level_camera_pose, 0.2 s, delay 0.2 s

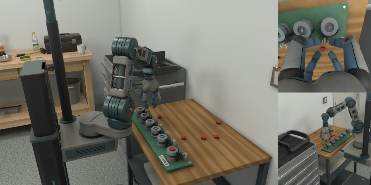R 42 619 1292, 0 100 0, 54 0 84, 41, tips 0 -30 158, 29 0 158, 0 29 158, -30 0 158. Base. Camera 714, -1 39 92, 100 3 0
R510655573500600500554500584041t500500500i500500500m500500500r500500500 B500500500

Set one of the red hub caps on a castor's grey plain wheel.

R525663574500600500554500584027t500507497i489500496m500489495r511500495
